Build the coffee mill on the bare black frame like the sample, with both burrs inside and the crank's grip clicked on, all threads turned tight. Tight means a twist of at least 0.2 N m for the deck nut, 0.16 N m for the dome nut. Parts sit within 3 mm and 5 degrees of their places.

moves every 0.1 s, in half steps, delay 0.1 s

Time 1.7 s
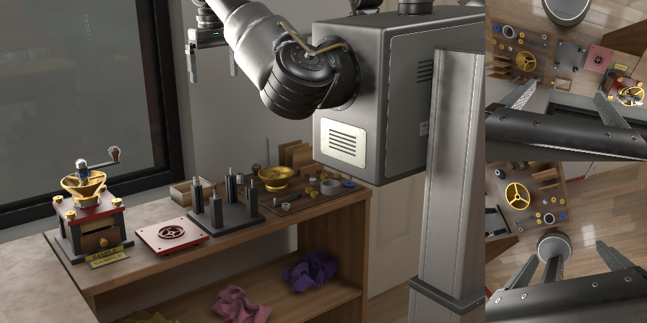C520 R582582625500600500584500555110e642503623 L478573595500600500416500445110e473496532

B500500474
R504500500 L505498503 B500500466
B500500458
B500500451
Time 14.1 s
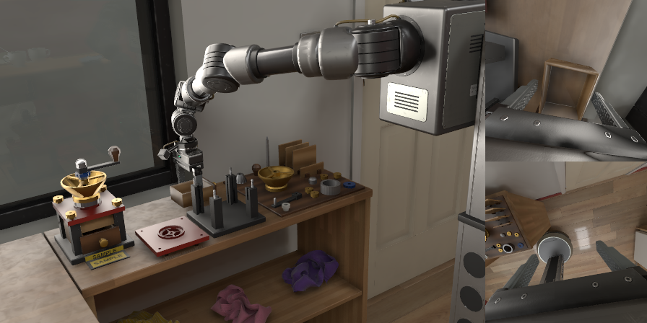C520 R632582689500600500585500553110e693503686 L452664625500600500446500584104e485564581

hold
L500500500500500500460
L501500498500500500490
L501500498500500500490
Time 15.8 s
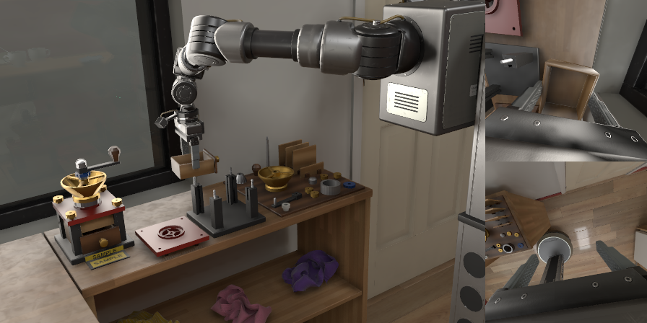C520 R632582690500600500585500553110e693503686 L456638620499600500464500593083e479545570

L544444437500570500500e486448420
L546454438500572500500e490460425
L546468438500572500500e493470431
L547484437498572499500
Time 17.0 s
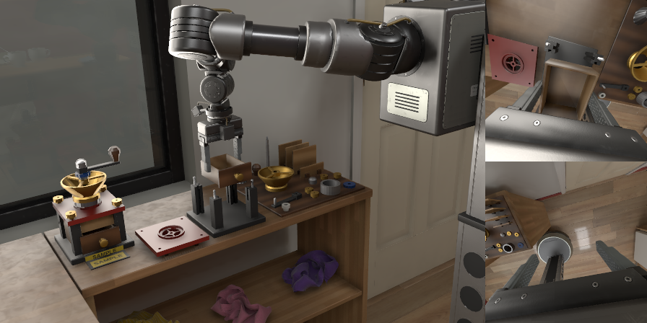C520 R633582689500600500585500553110e693503686 L481632585500600500585500553083e474536531

L500518500
hold
hold
hold
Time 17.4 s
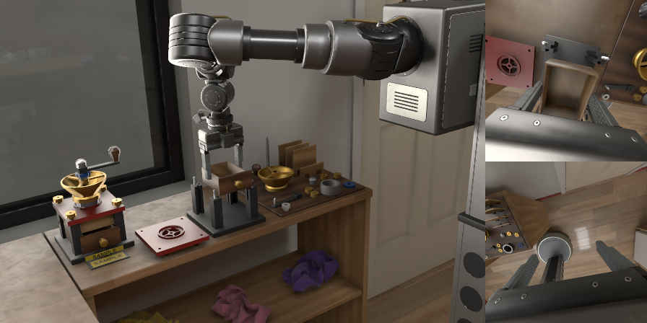C520 R632582689500600500585500553110e693503686 L481636585500600500585500552083e473539531

hold
hold
hold
hold
hold
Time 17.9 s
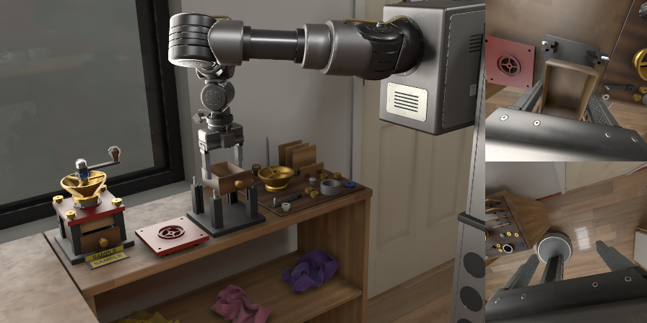C520 R632582689500600500585500553110e693503686 L481636585500600500585500552083e473539531

L504506502
L505512503e498514504
L504514502e497520496
L501512498
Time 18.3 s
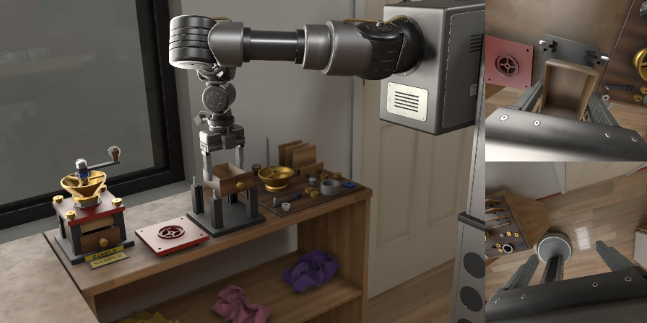C520 R632582689500600500585500553110e693503686 L482638585500600500585500552083e473541532

L501510498
L500506500
L502504501
hold
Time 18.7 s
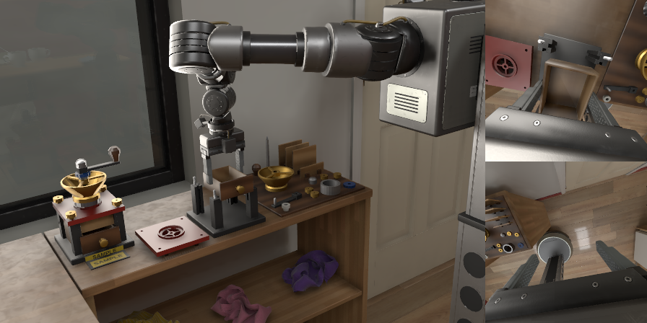C520 R632582689500600500585500553110e693503685 L481640585500600500585500552083e473543532

hold
hold
L500514500
L500530500
L500548500
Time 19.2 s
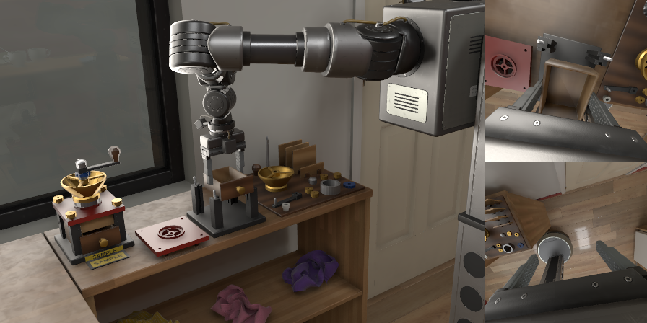C520 R632582689500600500585500553110e693503685 L482641585500600500585500552083e473544532

L500560500e496542507
L498564499
L499558497
L500542500502500501500
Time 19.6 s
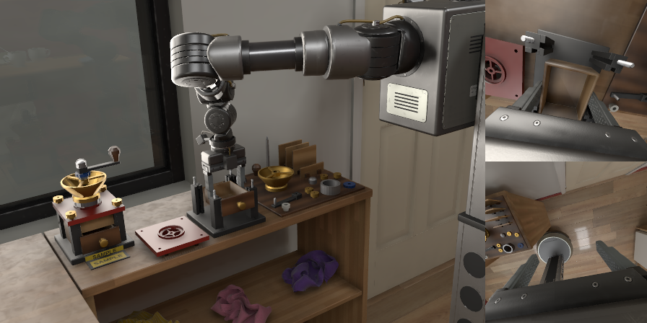C520 R632582690500600500585500553110e693503686 L482653585500600499585500552083e473551535

L501526503
L497512505
L496504507
hold
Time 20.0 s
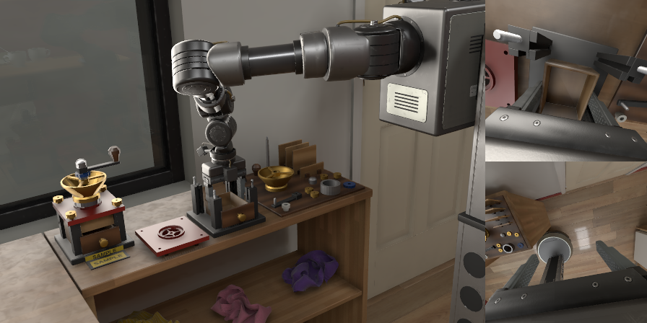C520 R632582689500600500585500553110e693503686 L481660586500600500585500552083e473555537

hold
hold
L499498502500500500513
hold
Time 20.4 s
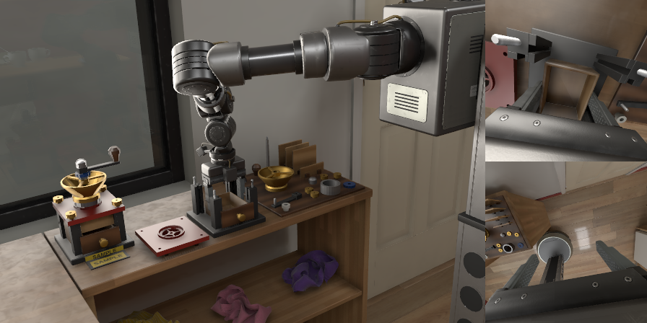C520 R632582689500600500585500553110e693503686 L481660586500600500585500552083e473555537

hold
L500500500
L500492500
L501476498
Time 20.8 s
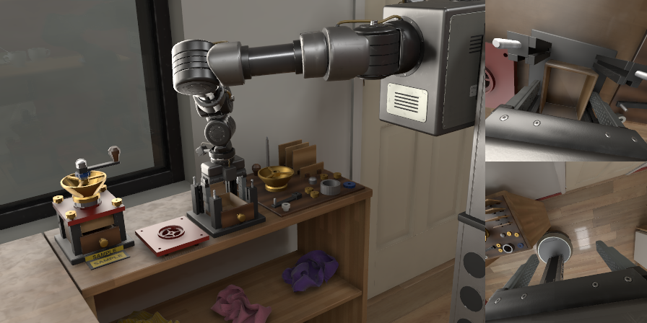C520 R632582689500600500585500553110e693503686 L481660586500600500585500552096e473555537

L505454507502496501460
L510430519500490500460
L522420539500482500460
L534428561500472500460
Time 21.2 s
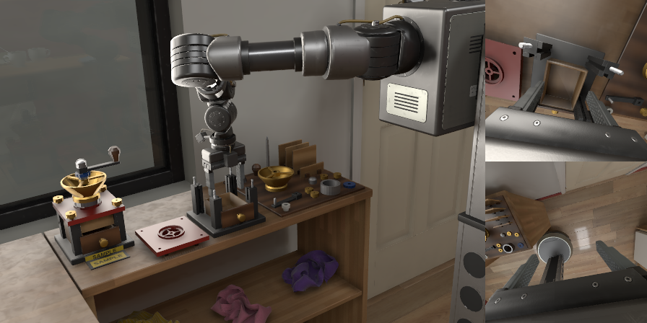C520 R632582689500600500585500553110e693503686 L482648589500600501583500557074e473551536

L541442576498464499460e506468575
L544452584498462499470e509466586
L546462588498460499500
L548474589500458500500
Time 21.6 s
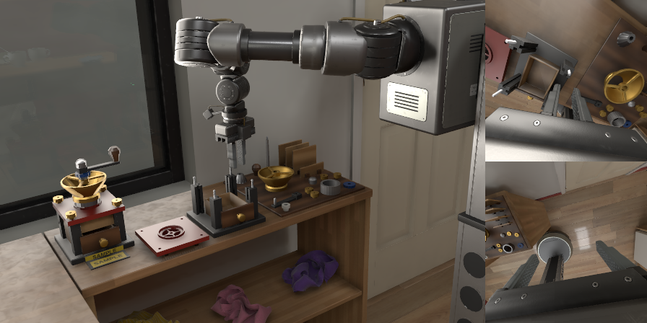C520 R632582690500600500585500553110e693502686 L491636605500600500565500576022e474543550

L552482591500456500500e530482602
L552488595500454500500e536476603
L550490594500456500500e541484598
L550490594500456500500
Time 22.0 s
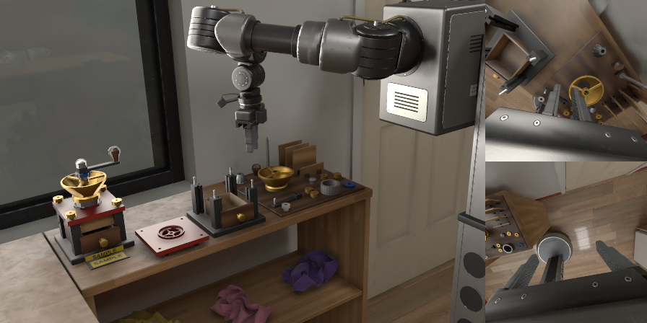C520 R632582689500600500585500553110e693503686 L502633625500600500537500593022e480539571

L548492593500456500500
L551492592501456498500e555494585
L549494591501456498500e564488585
L548494593502456501500
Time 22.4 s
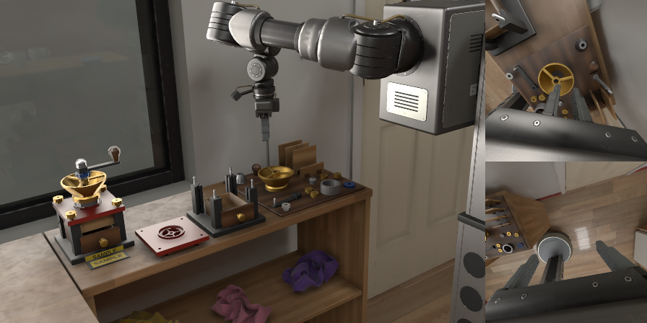C520 R632582689500600500585500553110e693502686 L512631645501600500506500600022e490539591

L550504594502456501500
L550520590500456500500
L546534588500458500500
L546538588500458500500
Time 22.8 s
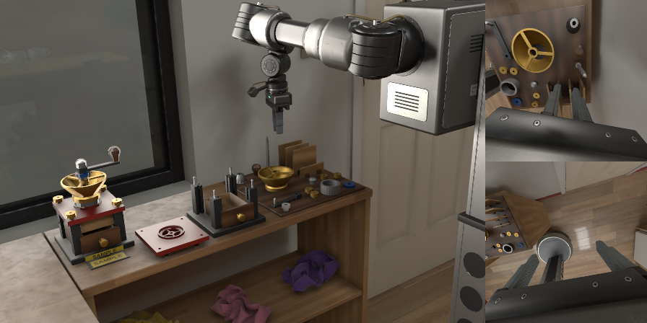C520 R632582689500600500585500553110e693503686 L523633665500600500473500596022e505541608

L544538580502462501500
L536538569502468501500
L524536549502478501500
L512530524502488501500
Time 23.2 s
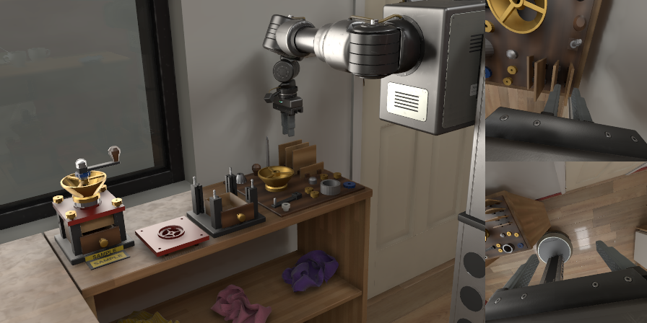C520 R633582690500600500585500553110e693503686 L532641681500600500449501586022e526551622

L501520507
L497508501
hold
hold
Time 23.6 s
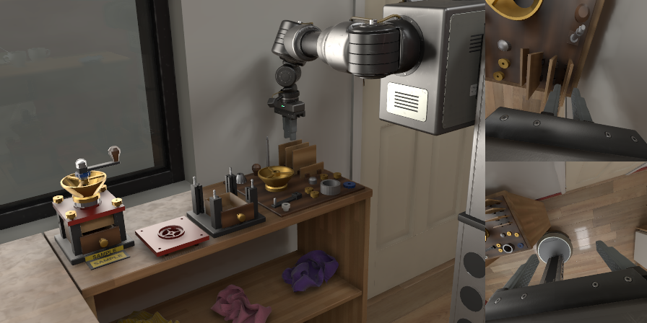C520 R632582689500600500585500553110e693503686 L532645683500600500446500584022e532556624

hold
hold
hold
hold
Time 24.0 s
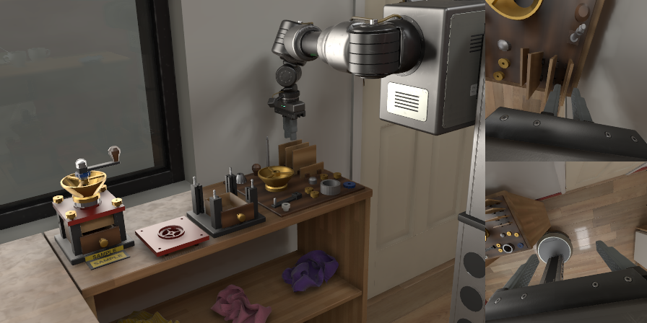C520 R632582690500600500585500553110e693503686 L533645683500600500446500584022e532556624

hold
hold
hold
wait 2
L500512500
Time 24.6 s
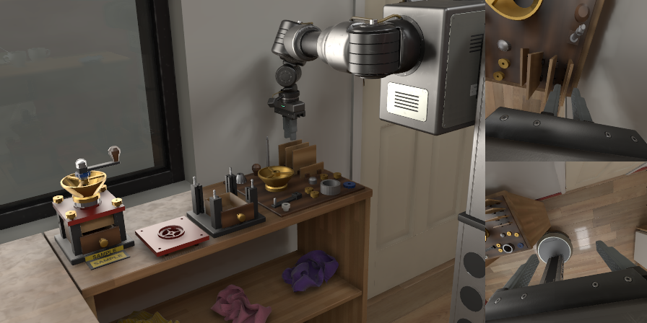C520 R632582689500600500585500553110e693503686 L533645683500600500446500584022e532556624

L499526502
L500534500
L499534502
L500528500
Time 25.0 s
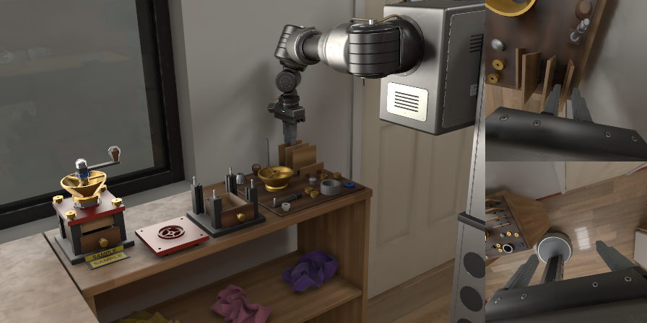C520 R632582690500600500585500553110e693503686 L533650683500600500446500584022e534559625

L500518500
hold
hold
hold
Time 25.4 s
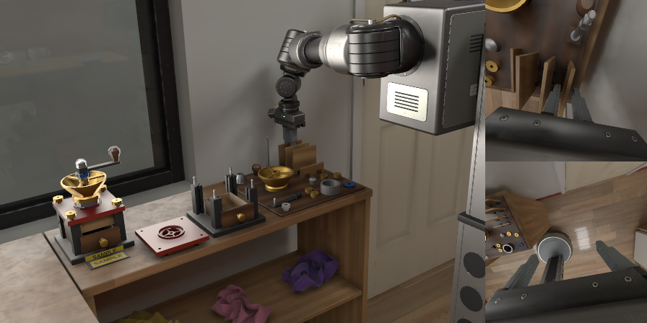C520 R632582689500600500585500553110e693503686 L532654683500600500446500584022e536562625

L498500499500500500478
hold
hold
hold
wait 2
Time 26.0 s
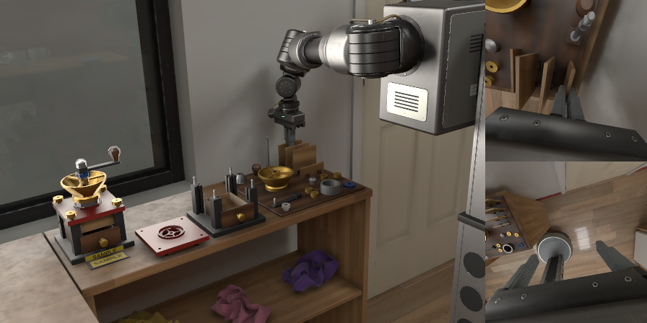C520 R632582689500600500585500553110e693503686 L532654683500600500446500584005e536562625

hold
hold
L500484500
L500462500
L500432500
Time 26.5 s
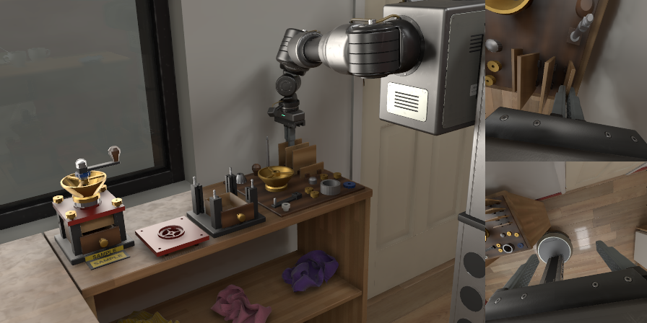C520 R632582690500600500585500553110e693503686 L532651683500600500446500584005e535561625

L501410498
L499396497e480416492
L496394491498500499500e479410489
L481402472e457406470
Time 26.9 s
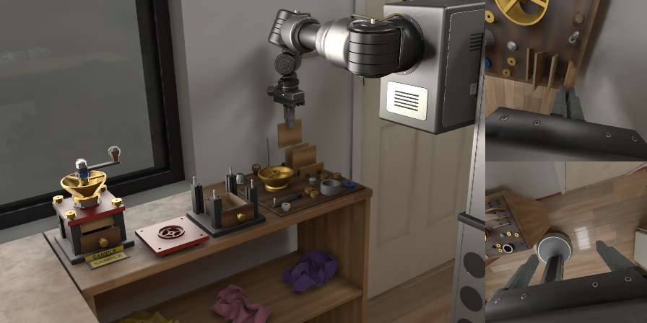C520 R632582690500600500585500553110e693502686 L532632683500600501446499584005e530548624

L466422448e432422453
L450442431e419432439
L441462419e416446431
L436480412e415464426
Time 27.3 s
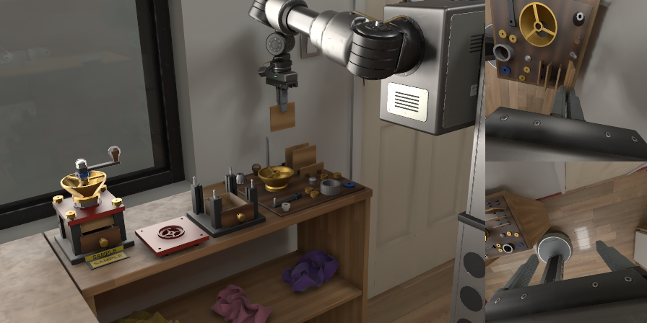C520 R632582690500600500585500553110e693503686 L524617672500600500446500584005e517531615

L439492414e420480424
L440498412
L438500411
L436500412500502500500
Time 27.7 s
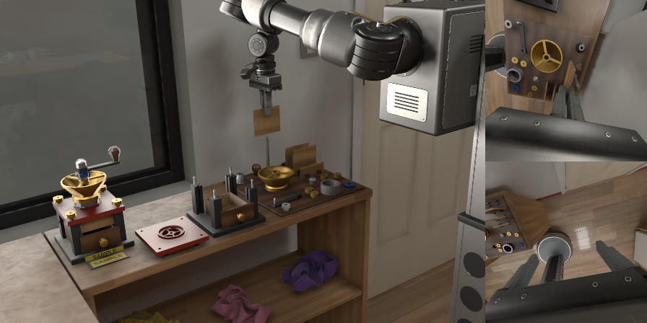C520 R632582690500600500585500553110e693503686 L511615653500600500446500584005e500525598

L436502412
L437502413e451496418
L439502414e458494417
L438502411
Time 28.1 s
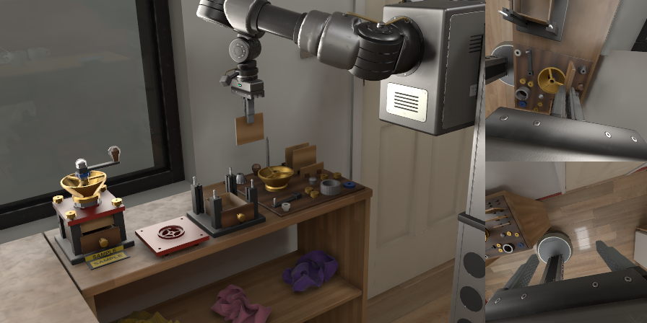C520 R632582689500600500585500553110e693503686 L497616634500600500447500585005e487525580

L438502411
L437502413
L437502413
L437506413499502502500e480506413
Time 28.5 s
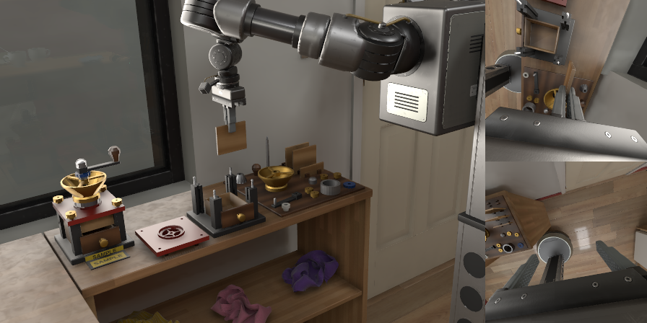C520 R632582689500600500585500553110e693503686 L484616615500600500447500585005e479526561

L444516418
L459536440
L476554465
L489550487
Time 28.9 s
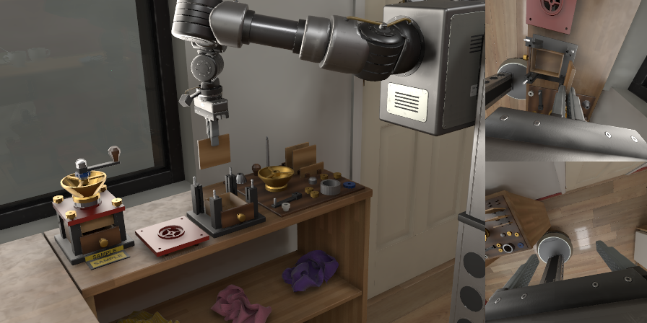C520 R632582689500600500585500553110e693503686 L474622600500600500448500585005e475529544

L496534498
L500516500500500500500
hold
hold
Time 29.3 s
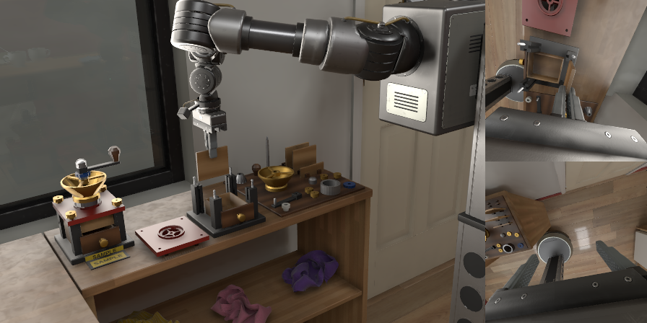C520 R632582690500600500585500553110e693503686 L473628599500600500448500585005e474534544

hold
hold
hold
hold
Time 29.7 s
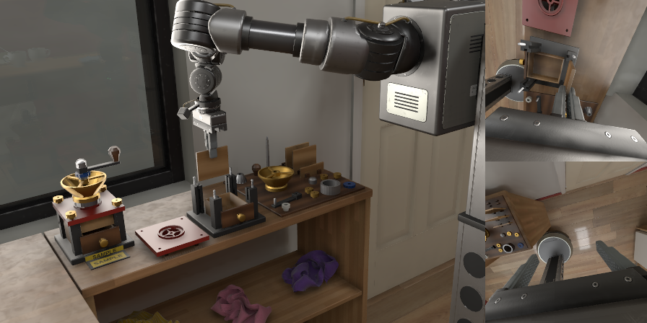C520 R632582689500600500585500553110e693503686 L473628599500600500448500585005e474534544

L502498501
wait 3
L500504500
L500510500
L500512500
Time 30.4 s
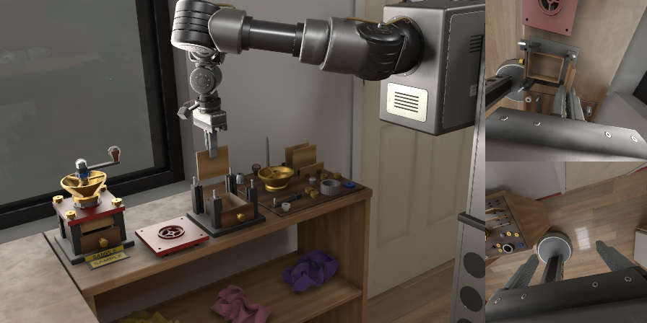C520 R632582689500600500585500553110e693503686 L473628600500600500448500585005e474534544

L500510500
L500508500
L500508500
L500506500
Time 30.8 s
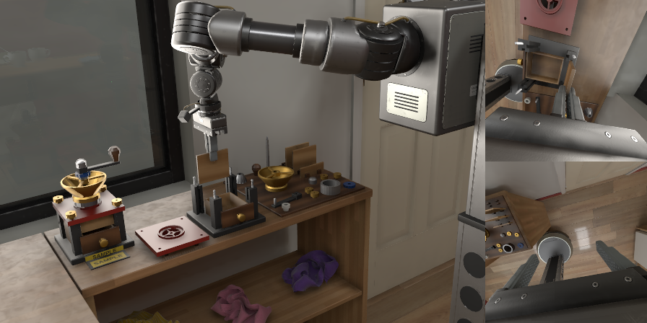C520 R632582689500600500585500553110e693503686 L473631600500600500448500585005e474535545

hold
hold
hold
L500516500
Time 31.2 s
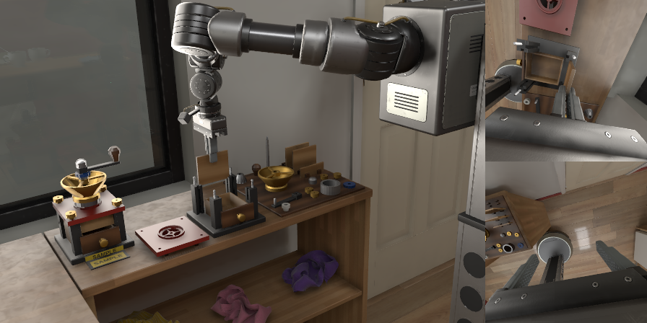C520 R632582689500600500585500553110e693503686 L473632600500600500448500585005e474535545

L500534500
L500554500e495540504
L500566500e495550506
L500568500
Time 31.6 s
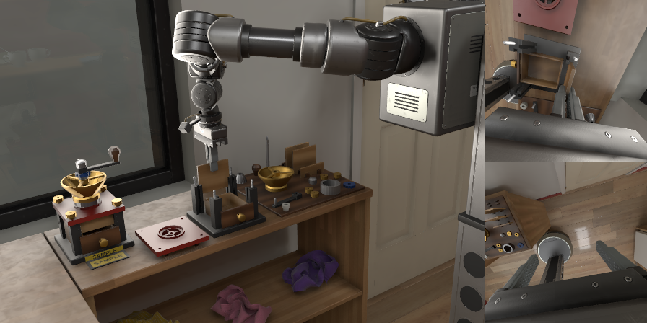C520 R632582689500600500585500553110e693503686 L472640600500600500448500585005e474540546

L500558500
L503540499
L500522500
L500510500
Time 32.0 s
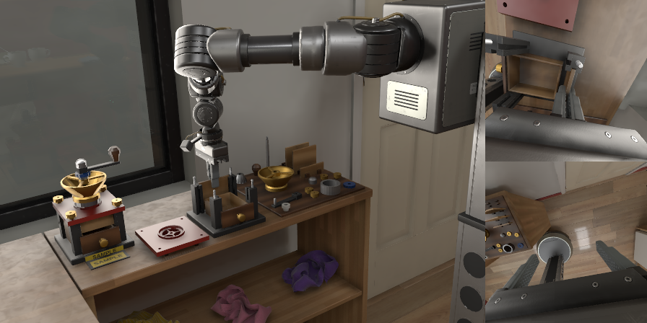C520 R632582689500600500585500553110e693502686 L472651600500600500448500585005e473548548

hold
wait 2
L500500500500500500513
hold
hold
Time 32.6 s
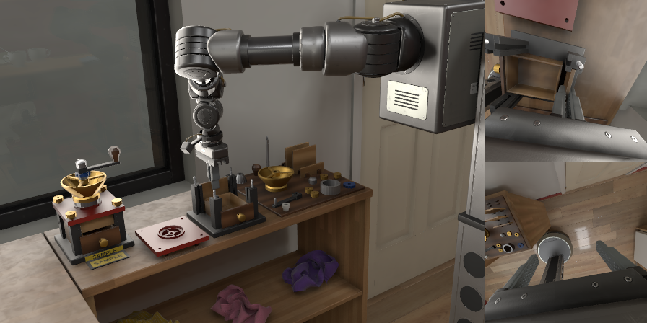C520 R632582689500600500585500553110e693502686 L472652600500600500448500585005e473548548

hold
hold
hold
L501492498
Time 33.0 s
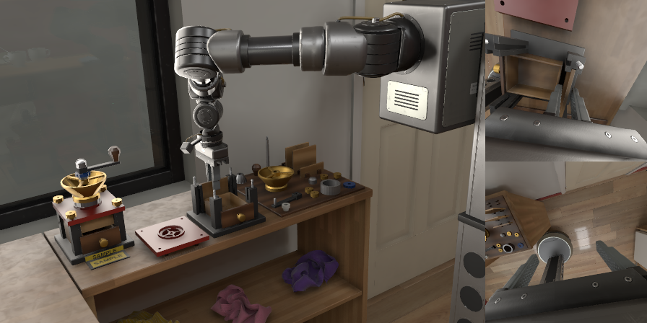C520 R632582689500600500585500553110e693502686 L472652600500600500448500585018e473549548

L501478498
L504452505500500500504
L511426513
L525420529
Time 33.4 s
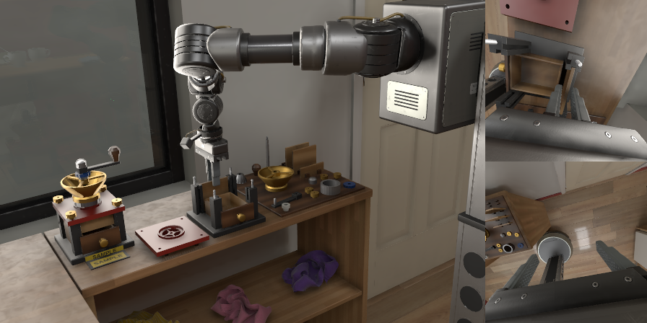C520 R632582689500600500585500553110e693502686 L473647600500600500448500585020e473546547

L545434551
L559460569e515474571
L565488577498498499500e519486584
L568504581e524498592
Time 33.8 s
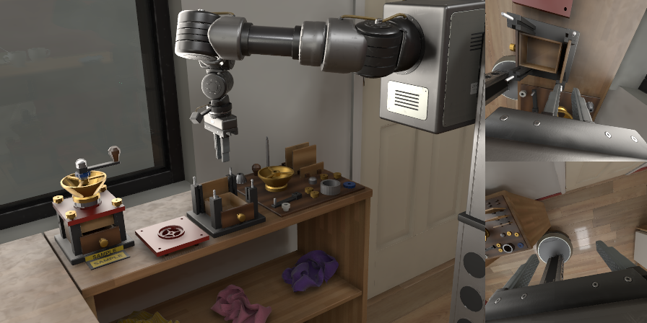C520 R632582689500600500585500553110e693502686 L481633609500600500448499585022e475539554

L569510579e529506592
L567510578
L569510579
L569510579
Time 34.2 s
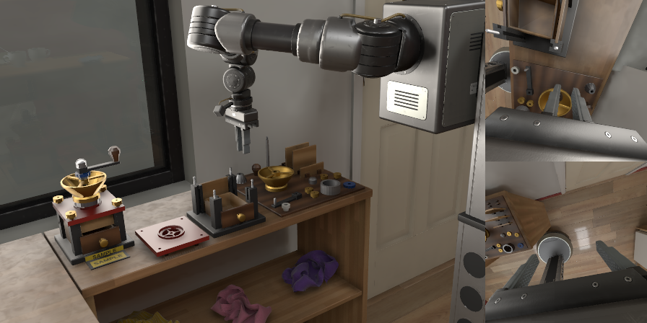C520 R632582690500600500585500553110e693502686 L496635626500600500447500585022e481539574

L569510579
L569512579
L569512579e557506580
L567510578
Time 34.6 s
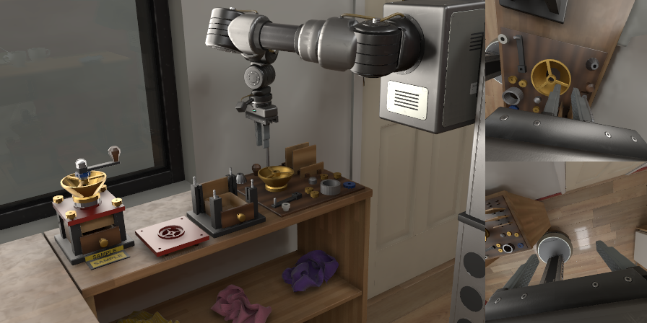C520 R632582689500600500585500553110e693502686 L511637644500600500447500585022e491543592

L567508578
L569510579
L569510579
L561514573500498500500
